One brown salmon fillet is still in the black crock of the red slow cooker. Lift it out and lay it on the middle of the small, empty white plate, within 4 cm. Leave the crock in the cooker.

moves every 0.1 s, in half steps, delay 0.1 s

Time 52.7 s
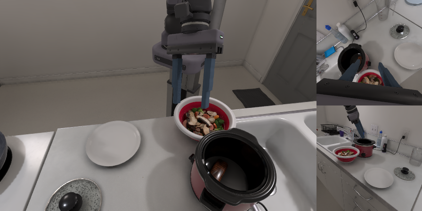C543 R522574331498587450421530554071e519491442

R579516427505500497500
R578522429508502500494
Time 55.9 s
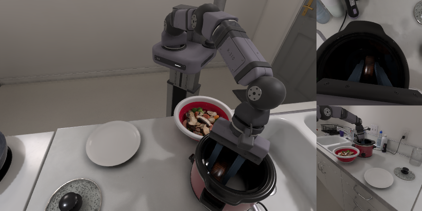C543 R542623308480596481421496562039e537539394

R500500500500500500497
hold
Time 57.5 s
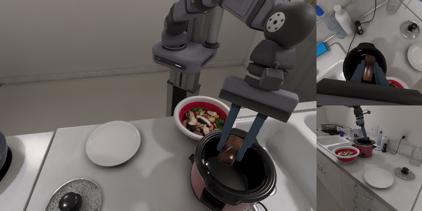C543 R540586308483594472421504562034e532519403

R445484521488504492500
R445494523484504491500
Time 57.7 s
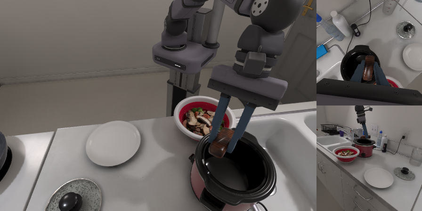C543 R535584310485594471422507563034e530515405

R438498525482504489500
R422504530480504490500
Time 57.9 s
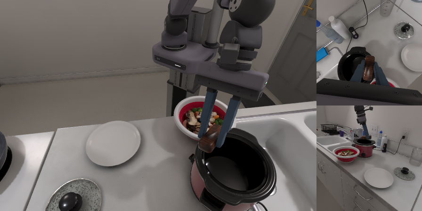C543 R529583312487593465424513563034e526508412

R411508536480506490500
R406510539482508491500
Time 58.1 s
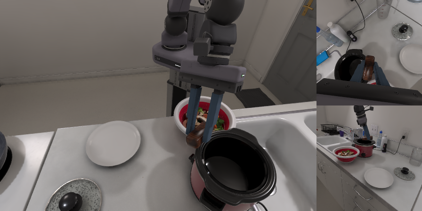C543 R521583315490590458425521563034e522501419

R405512537487510494500
R403516536491510498500
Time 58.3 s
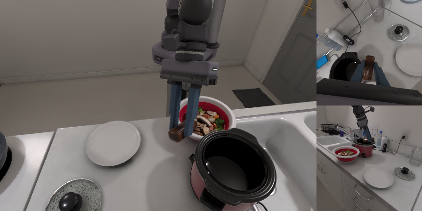C543 R511584320492587451428529563034e518497426

R401518536494512499500
R400520538498514502500
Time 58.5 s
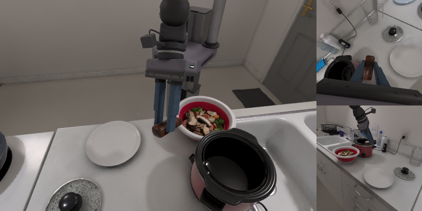C543 R498586324491585448431533565034e513495431

R402524538501514504500
R403532536503514505500
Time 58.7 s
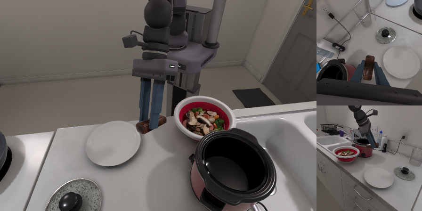C543 R490588328489584448434533567034e512494432

R405540533505514505500
R411550532507512505500
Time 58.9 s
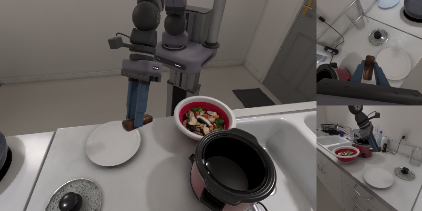C543 R477592333484585450438531572034e508495432

R416558531505512507500
R428560529505510507500
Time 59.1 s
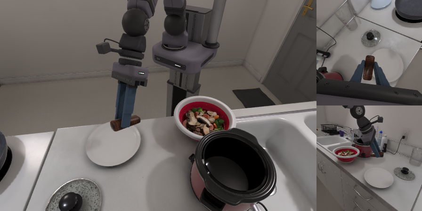C543 R469596336482586452440529575034e506496431

R442556524507508505500
R458542514507506503500
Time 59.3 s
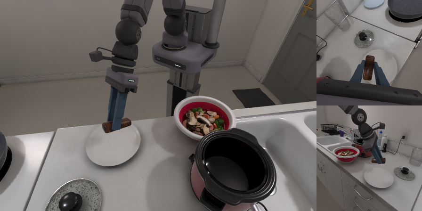C543 R461603339478586454442526577034e503498428

R475528507
R489514504
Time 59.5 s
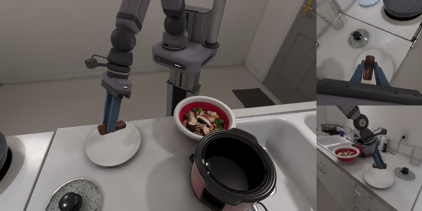C543 R456609341476587457444523579034e500500425

hold
hold
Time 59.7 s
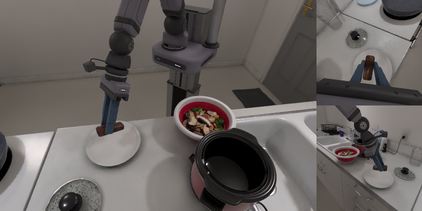C543 R455610341476587457444523580034e500501425

hold
R500510500506502501500
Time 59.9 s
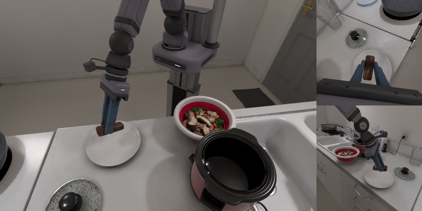C543 R455610341475587457444523580034e500501425

R500522500515502501500
R502536498522502500500
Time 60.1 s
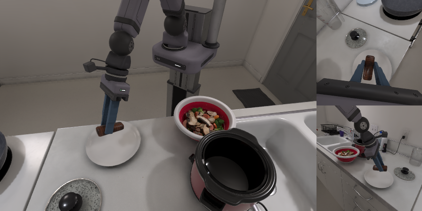C543 R455611341475588459444522580034e500501424

R502546498526504499500
R500550500527504501500
